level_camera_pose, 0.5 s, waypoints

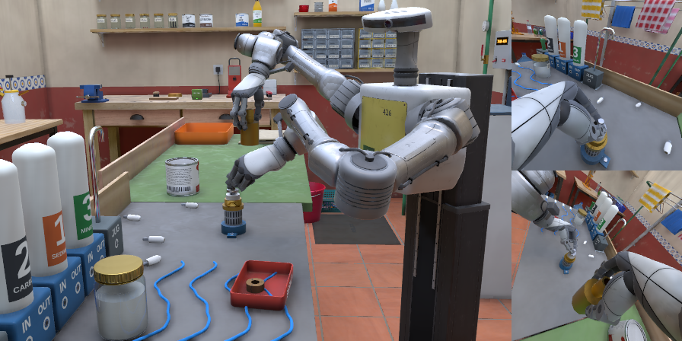R -21 204 1437, 0 100 0, -66 0 -76, 46, tips 14 20 134, 27 82 135, 7 82 135, -11 47 60. L -59 328 1215, -50 72 48, 69 0 72, 1, tips 17 -38 134, 17 -61 135, 7 -49 68, -11 -47 60. Base. Camera 457, 0 23 97, 100 1 0
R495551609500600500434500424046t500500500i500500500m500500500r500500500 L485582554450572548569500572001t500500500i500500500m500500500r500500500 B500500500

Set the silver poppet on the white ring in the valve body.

R495551609500600500434500425032t500543485i496477495m500479493 L486586554450573548569500572000t501485495i503514495m500501500r500501500
